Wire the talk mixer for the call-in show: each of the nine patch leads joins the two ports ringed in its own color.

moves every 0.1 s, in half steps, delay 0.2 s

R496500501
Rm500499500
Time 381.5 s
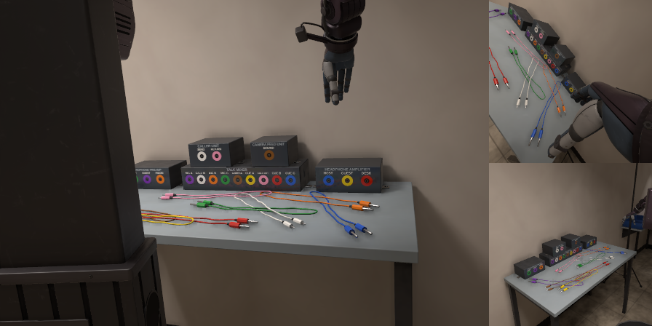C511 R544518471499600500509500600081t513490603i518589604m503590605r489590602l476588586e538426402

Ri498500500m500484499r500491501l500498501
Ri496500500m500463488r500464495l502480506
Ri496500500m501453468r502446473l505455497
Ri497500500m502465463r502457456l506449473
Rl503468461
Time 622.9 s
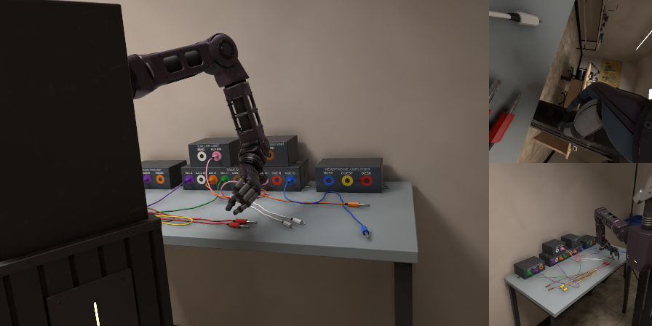C511 R489579483436563456557500418013t513521605i513557605m505537562r492534556l482533550e481485521

R534500469500460500500
R534500469500460500500
R534500473499460498500
R533502485501460497500
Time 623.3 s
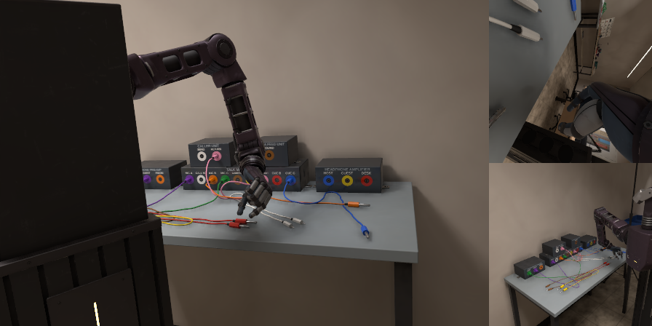C511 R496579477449563441575501434013t513521605i513557605m505537562r492534556l482533550e480486522

R529502504502460499500
R526502523500460500500
R526502536499460498500
R524504542499460498500
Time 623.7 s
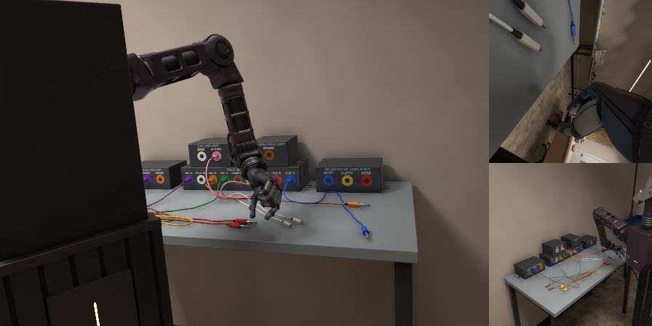C511 R503580475467563430591501458013t513521605i513557605m505537562r492534556l482533550e478486524

R525504544500460500500
R524502542500460500500
R524502542502460499500
R524504542502460499500
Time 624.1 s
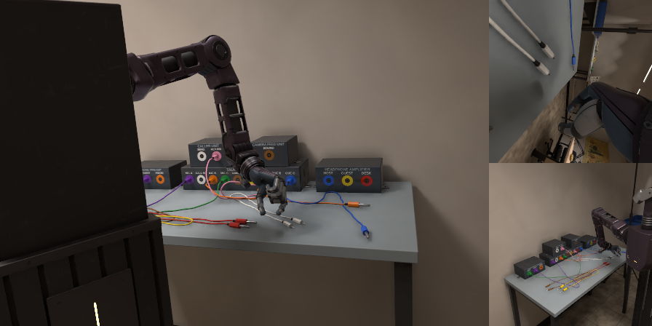C511 R510580483488563423599500485013t513521605i513557605m505537562r492534556l482533550e476486525

R524504542500460500500
R523502540500460500500
R526502541502460499500
R525502539502460499500
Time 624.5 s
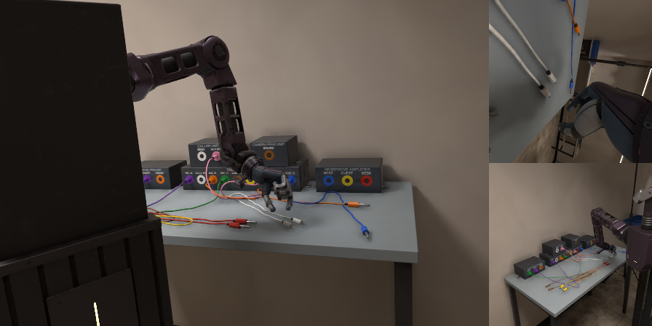C511 R516581492510563423599501514013t513521605i513557605m505537562r492534556l482533550e475486526

R523504540500462500500
R522504536500464500500
R517502527500472500500
R510500517502480499500
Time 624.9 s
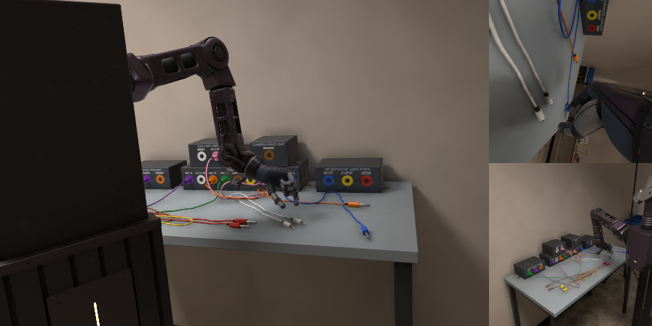C511 R522582501531563429592501540013t513521605i513557605m505537562r492534556l482533550e475487526

hold
hold
hold
hold
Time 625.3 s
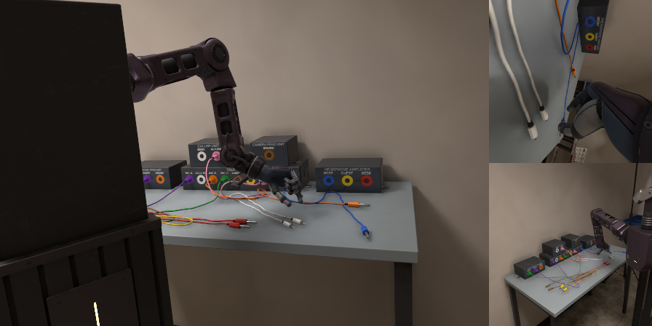C511 R524582504539563433586500551013t513521605i513557605m505537562r492534556l482533550e476487526

hold
hold
R500498500
hold
hold
R499498498
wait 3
R498508496499498498500
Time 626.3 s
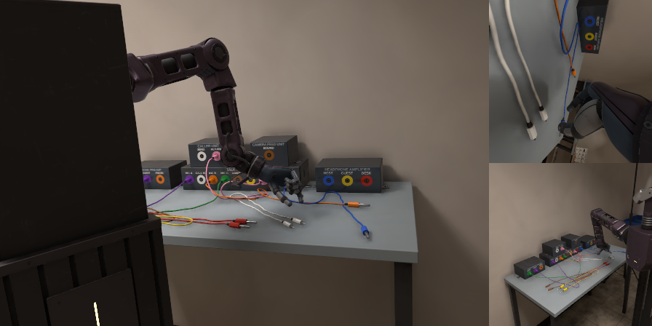C511 R525582504539563433586500551013t513521605i513557605m505537562r492534556l482533550e476487526

R499520494
R502534490499496498500
R501544488500494500500
R500542491
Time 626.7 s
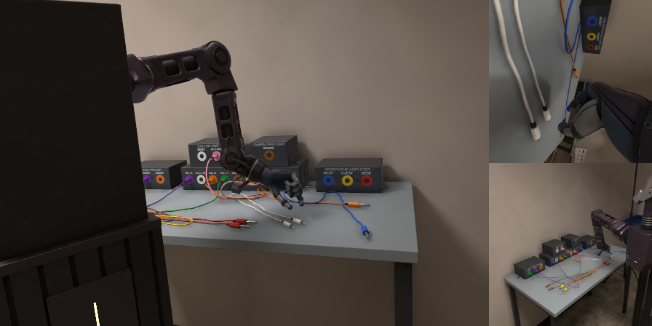C511 R525586503541563434585500552013t513521605i513557605m505537562r492534556l482533550e478491525

R500534496500498500500
R499522498
R497512499
R497506499
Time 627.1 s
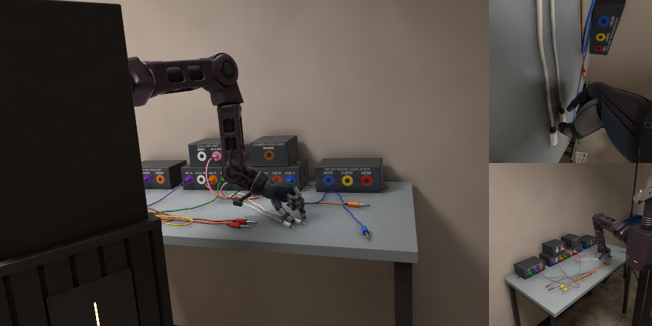C511 R525593502542563434584500554013t513521605i513557605m505537562r492534556l482533550e481498523

hold
hold
Rt501505500i501495500
hold
Rt501505500
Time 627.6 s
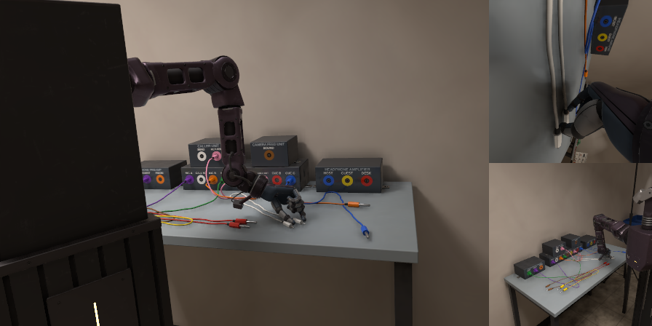C511 R525594502542562434584500554012t512522605i512557605m505537562r492534556l482533550e481499523

R497500499500500500500t501505500i501493500
Rt501505500
Rt501505500i501493500
Rt501505499i501492498
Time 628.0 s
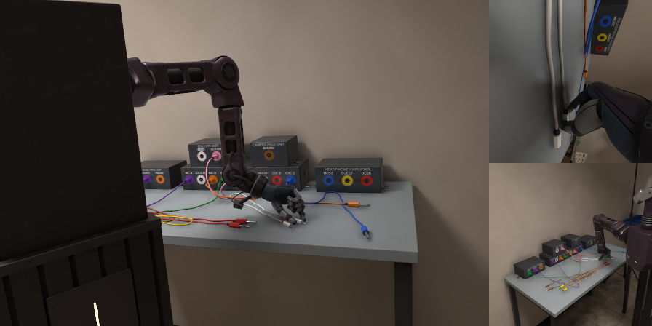C511 R525594502543562434584499554006t512527605i513554606m505537562r492534556l482533550e481499523

Rt501512496i502485495m500500498r500500498l500500499
Rt502518493i504480492m500500497l500500498
R497496499i503483493r500500497
R496492500t502517493i502482492m500500497l500500498
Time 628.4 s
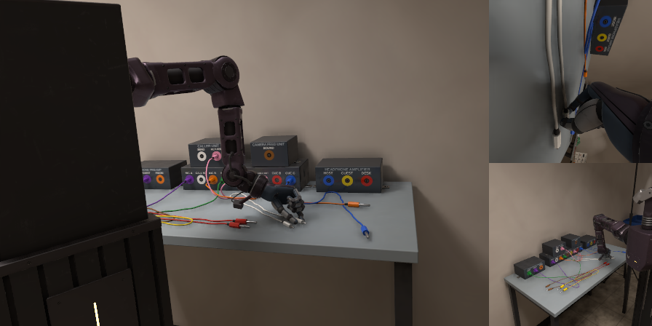C511 R526594502543562434584499554001t513530604i513550606m505537561r492534555l482533549e481499523

R496482500t503517493i499481491r500500498l501500498
R497464499t504512496i499486494m500500497r500500498
R496460497t504510497i497488496r500500498l500500498
R497470499t505508498i501491497m500500497r500500498
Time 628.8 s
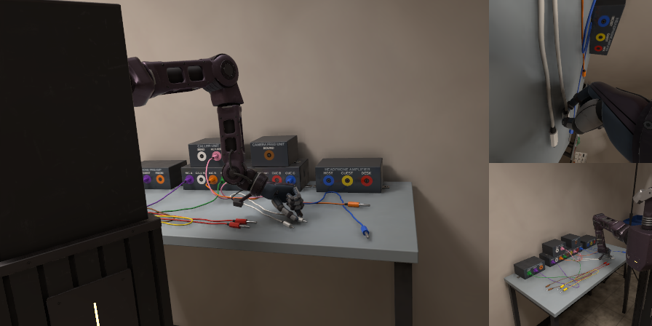C511 R525591502542562434584500554000t510531604i515549606m505537558r492534552l483533547e479495524

R500482500t502509497r500500498l500500498
Rt501508498m500500498r500501498
R497498499t499508497i501492497m500501498l500501499
Ri501491497m500501499
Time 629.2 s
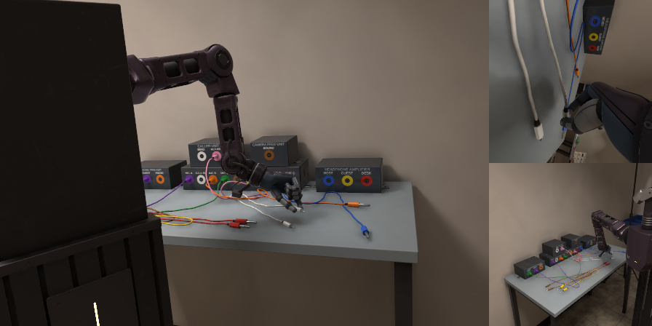C511 R525586502542562434584500554001t513530605i513549606m505537555r492533550l482533545e478491525

Rt499509497r500501499
Rl500501499
R496498495500502500500i502490497
R490498489500508500500r499501499
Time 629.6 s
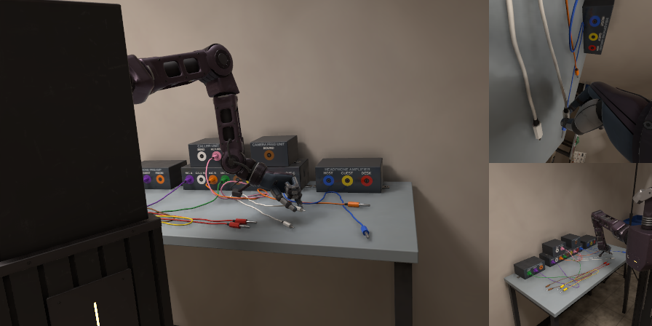C511 R525586502542562434584500554001t512529604i513549606m505538553r492535548l482534544e478491525

R483494479500518500500t500509497
R476492467500528500500
R471490456500534500500
R466488452500538500500
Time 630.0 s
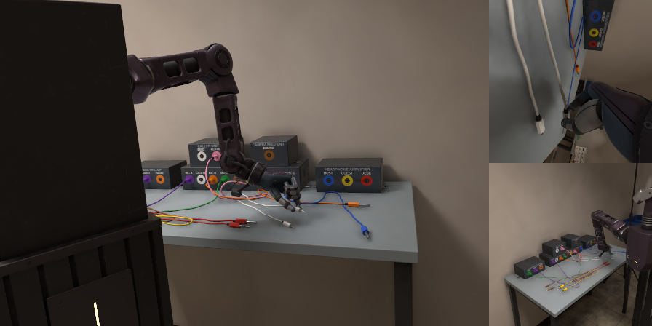C511 R523585499536563431588500547001t511530604i514549606m505538553r491536547l482535543e477490526

R465488450500540500500
R465488448500540500500
R467488449500540500500
R467488449500540500500
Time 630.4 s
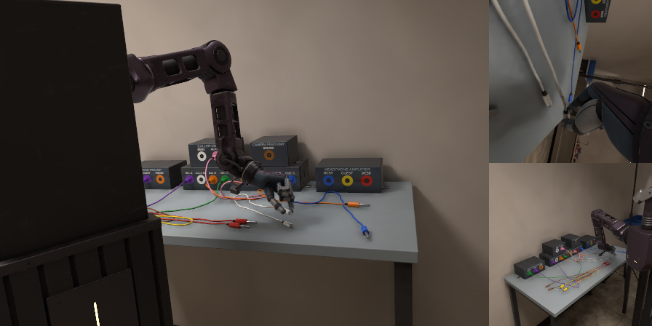C511 R516583489517563424598500521001t510530604i514549606m505538553r491536547l482535543e477488526

R467488449498540501500
R465488450498540501500
R466490456500540500500
R464492471500540500500
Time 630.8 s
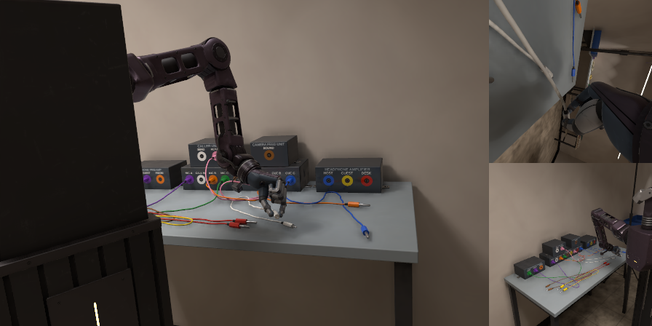C511 R509581478495563422600500493001t510530604i514549606m505538553r491536547l482535543e477487525

R464494495500540500500
R466496521498540501500
R462496538498540501500
R461498543500540500500
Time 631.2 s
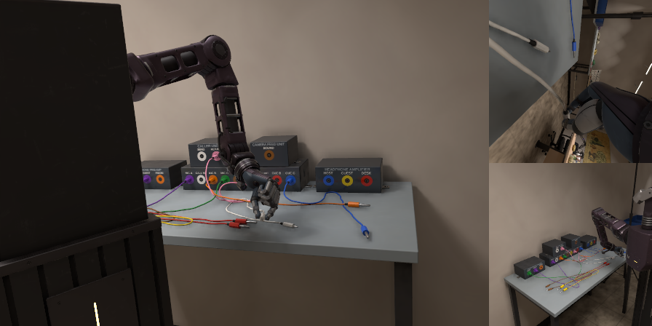C511 R501579474473563427594500466001t510530604i514549606m505538553r491536547l482535543e477485524

R460500546500540500500
R460500546500542500500t501509497m500500499
R460500546500540500500
R460498546500540500500t501511497i501489496
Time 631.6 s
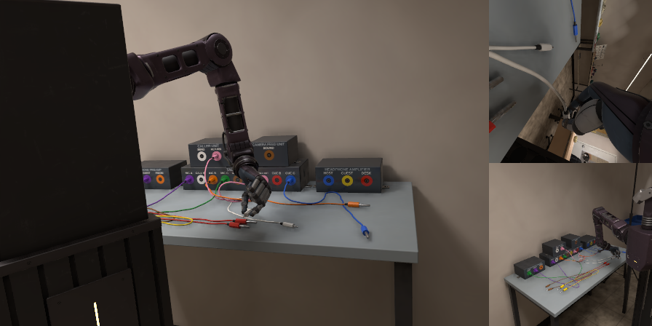C511 R493579484454563437581500441001t510530604i514549606m505538553r491536547l482535543e479485523

R461498545500540500500t501509498i501491497
R461498545500540500500
R461500545500540500500
R461500545500540500500t502508498
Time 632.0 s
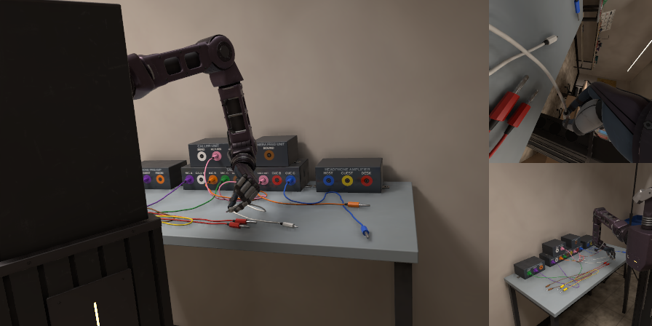C511 R485579494438563453560500420001t508530604i514549606m505538553r491536547l482535543e480486522

R461500545501540502500t502507498i501492497m500500501
R459498544501540502500r500500501l500500501
R459498544500540500500t503506498i501493498m500500502
R459500544500540500500t503507498l501499501
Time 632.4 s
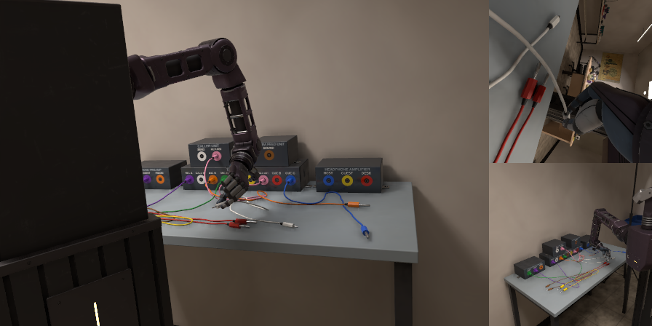C511 R477579504427563472536500407001t509530604i514549606m505538553r491536547l482535543e481488521

R461500543500540500500t502508497i501492497
R459500544500540500500t502509497i501490496
R459498544500540500500t502511497i501488496m500500499r500500499l500500499
R459498544500540500500t502510497i501490496l500501499
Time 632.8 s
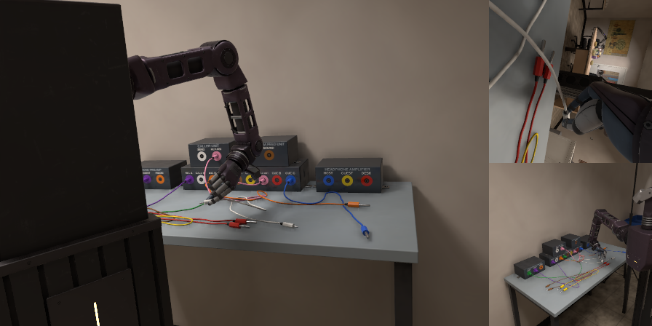C511 R468579514422563493508500400001t510530604i514549606m505538555r491536548l482534544e482489521

R459498544500540500500t502512496i502488495
R457500545500540500500t502509497i502491497m500500499r500501499
R456500543500540500500t502511496i502489496
R456498543502540499500t502513496i502487496
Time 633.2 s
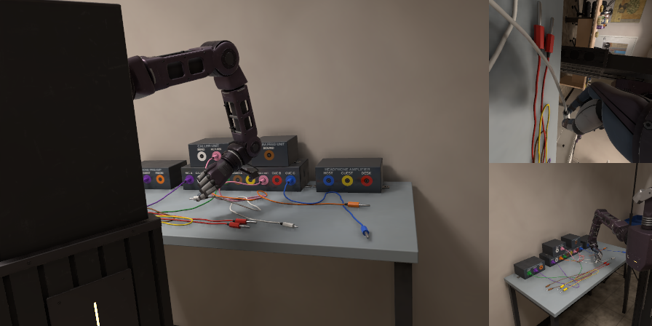C511 R460579524424563515480499402001t509530604i514549605m505538554r491536548l482535543e482488520

R457498545502540499500t502514495i502485494
R459498544500540500500t503516494i503483493
R457498545500542500500t504518493i503481492
R456498543500540500500t505518493
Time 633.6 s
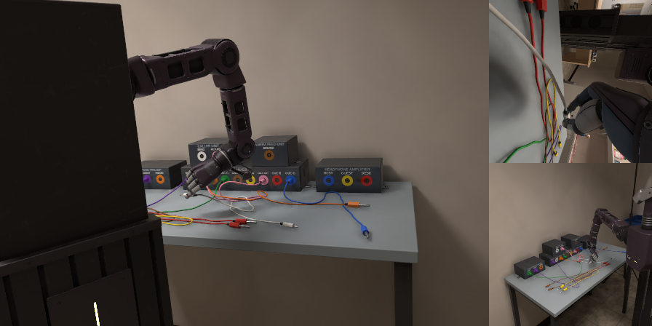C511 R452579534431563536453500412000t509530604i514549606m505538553r491536547l482535543e483487519

R459500544502540499500i499484493
R464500546502540499500t509517493i504481491
R476500551500540500500
R488500554501540502500t509514495i497484493
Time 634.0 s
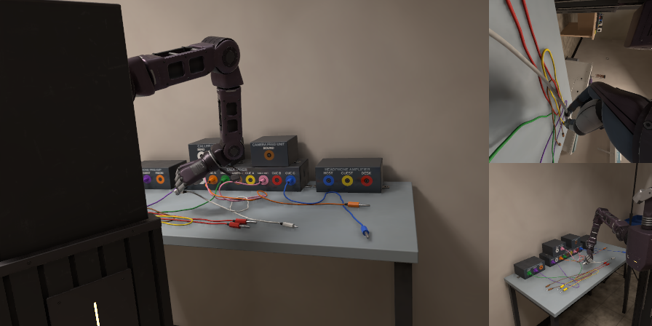C511 R444579544445563554430500429000t506533603i519547606m505538553r491536547l482535543e483486518

R498500556501540502500t511516494i501483492
R503502558502540499500
R504502560502540499500
R504502560500540500500t508514495
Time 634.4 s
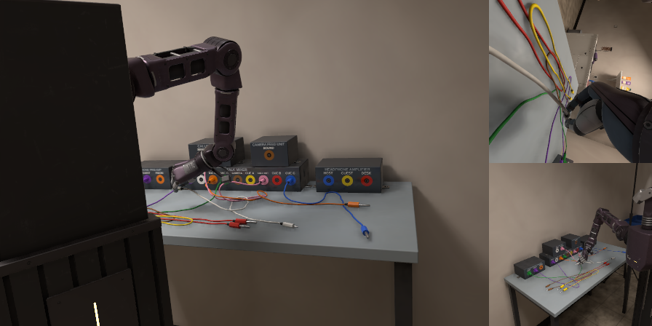C511 R443580556462563568413499451000t506534602i521546605m505538553r491536547l482535543e484488518

R504500560500540500500
R505500562500540500500
R504502560500540500500
R505502562502540499500t509506499i493489495
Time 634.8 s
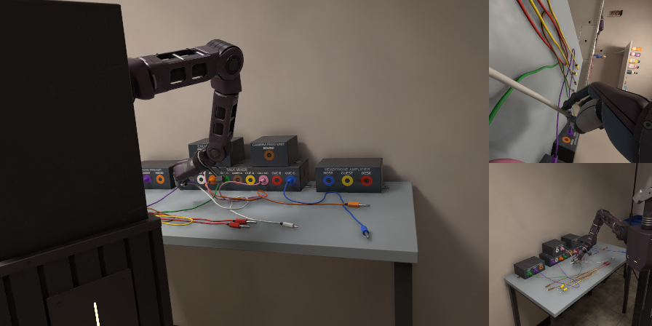C511 R444580569482563576403499477000t505541600i523544604m505538553r491536547l482535543e485491517

R505500562502542499500t509504499i493490495
R505500562501542497500t510503500
R505502562499540498500t513503501i499489496
R505502562500538500500t514505501i501491497
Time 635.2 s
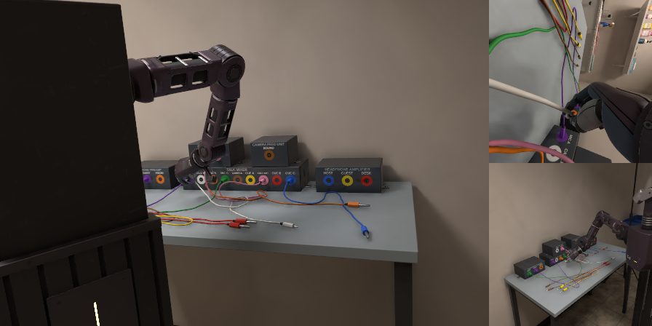C511 R447581582505563578400499506000t499538600i515545605m505538553r491536547l482535543e485495518

R504508556502532499500t514506500i501493497
R505516544502524499500t512506500i501494498
R505518529500516500500t508506499i501495498m500500501r500499501l500499501
Rt505506499i501495499m500499502r500499502
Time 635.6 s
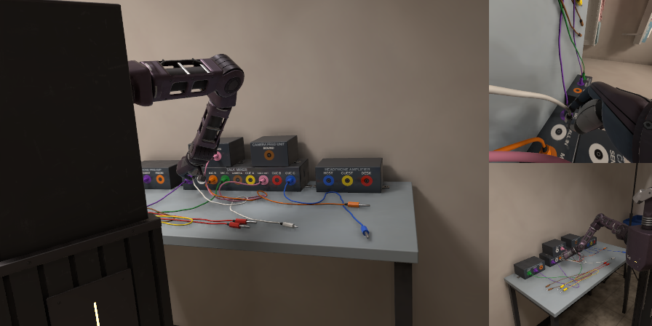C511 R448582594523563574405500530000t505530604i513547605m505538553r491536547l482535543e484502520

R499500503t503505499i501495499m500499503r500499503l501499502
Ri501495499m500499504r500499503l501499503
Rt502504499i500496499r500499503
R497500499t503504499m500500503l500499502
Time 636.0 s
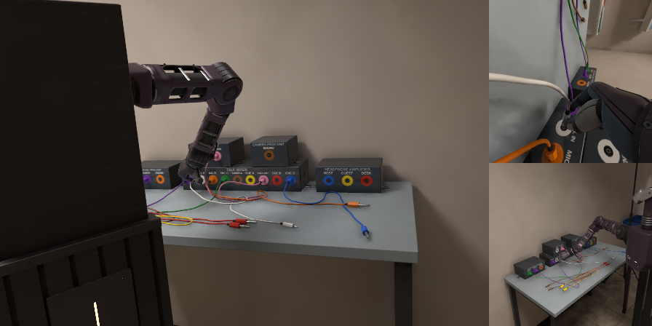C511 R449584596527563573406500535001t509529605i514549606m505537556r492535550l482534545e483504521

R499506503m500500502r500500502l500500502
R500510504m500500502
hold
R498502501m500500501r500500501
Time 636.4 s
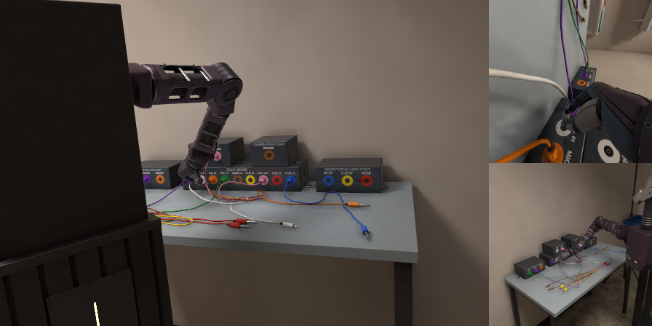C511 R449585597527563573406500535002t511528605i513549606m506537559r492534553l482533548e483505521

Rt501504499i501497499m500500501
Rl500500501
hold
hold
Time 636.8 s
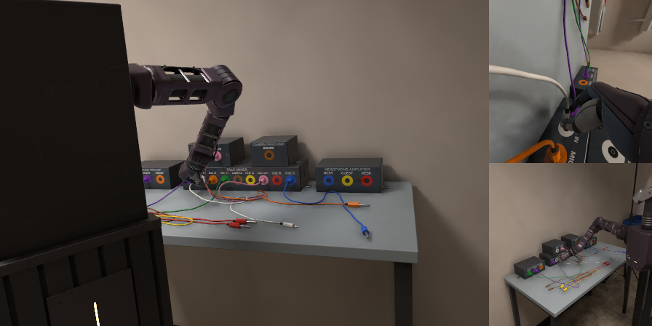C511 R449586597527563573406500535002t511528605i513549606m505537560r492534554l482533548e483506522

R499498498507498497500t500505499i500495499
R496500497513496494500t500506498i500494498m500500499l501500499
R496500497514496493500r500500499
R496500497515496495500i501495499
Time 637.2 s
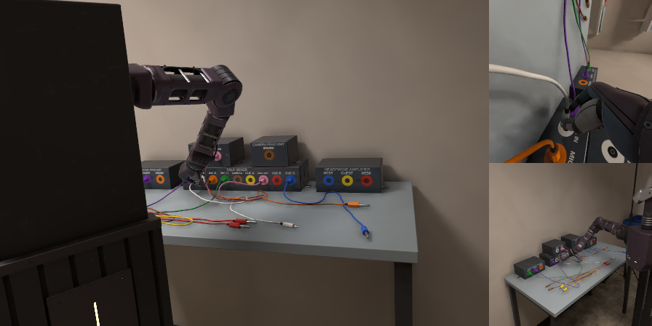C511 R450586597527561575406500534002t511528605i513549606m505537560r492534554l482533549e483506522

Ri501495498
R496500497504498498500t501507498i501493498m500500499r500500499l500500499
Rm500500498
Rr500500498l500500499
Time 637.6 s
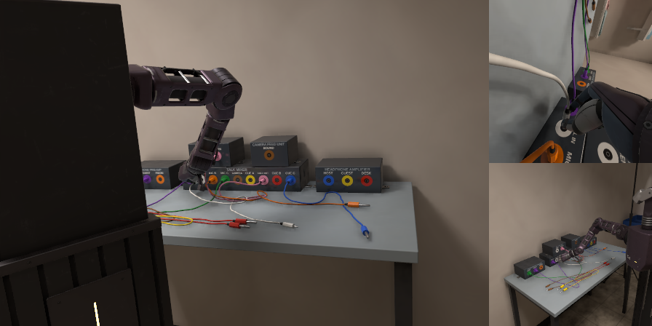C511 R449586597527554580405500532002t510528605i513549606m506537560r492534553l482533548e482508522

Rl500500499
R500498500
hold
hold
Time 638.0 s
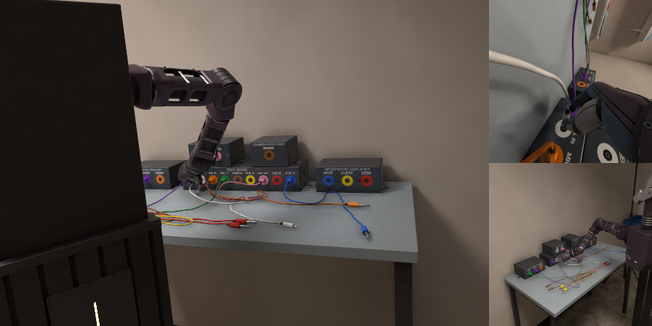C511 R449586597527553580405500531001t510528605i513548606m506537558r492534551l482533546e482508522

hold
R498498501502502499500
R500500504502506499500
R500500509
R502500510500504500500
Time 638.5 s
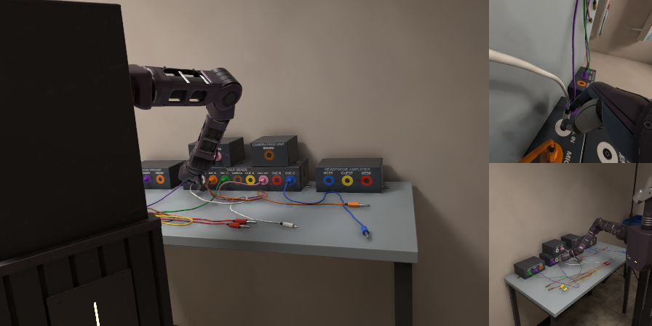C511 R449586598528553580406500533001t510528605i513548606m506537558r492534551l482533546e482508522

R502500508
R501498506
hold
hold
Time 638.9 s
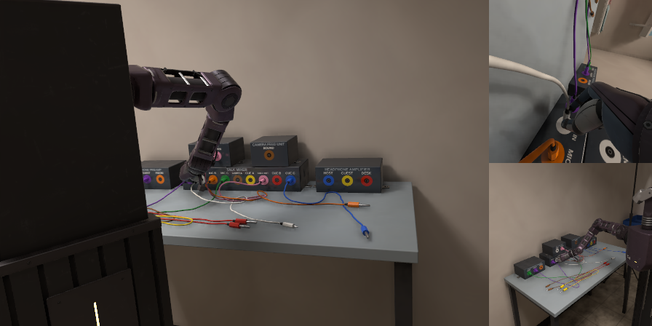C511 R450586599530553579406500535001t510528605i513548606m506537558r492534551l482533546e482509522

hold
R498500501
hold
hold
Rt500508498m500500499
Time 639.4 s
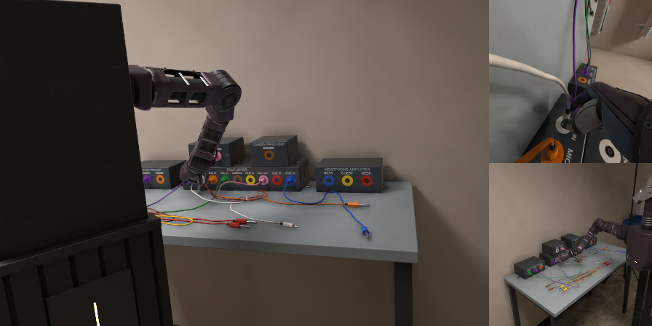C511 R450586600530553579406500535001t510528605i513548606m506537558r492534551l482533546e482509522

Rt500509498i501492497l500500499
Ri502491497m500500498r500501499l500501499
R499500503t500510497r500501498l500501499
R500498504l500501499
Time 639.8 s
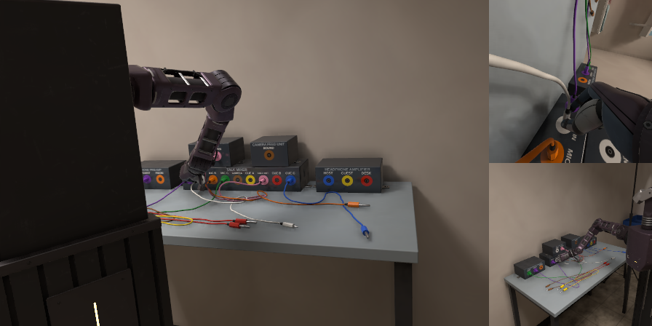C511 R450586600530553580406500535001t509528605i513548606m506537557r492534551l482534546e482509522

R501498506t501509498i501493498
R502498508t501508498
R502500508
Rt502507498i500494498r500500501l501499501
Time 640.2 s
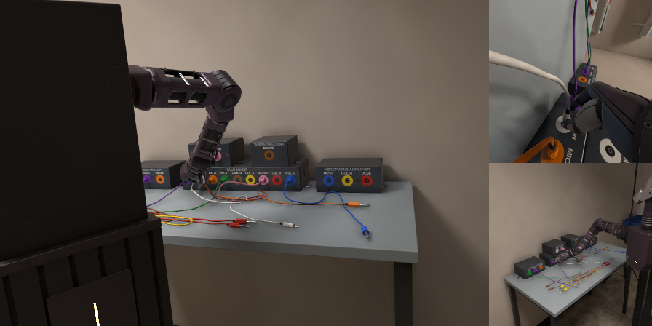C511 R451586600530553579406500535001t509529605i514548606m506537556r492535549l482535545e482509522

Rt502506498i500495498m500500501
Rt502505499i500496499m500500502r500499502
Rl500500501
Rt500510497i501491497
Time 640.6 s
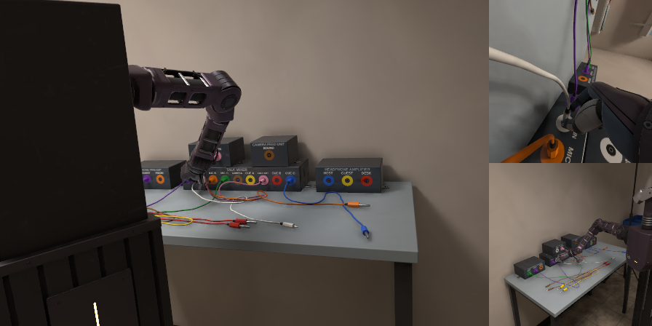C511 R451586601530553580406500535001t510529605i514548606m506537556r492535550l482534546e482509522

Ri501490496m500500499r500501499l500500499
Rt500508498i501492497m500500498
Ri501493498
Rt500507498
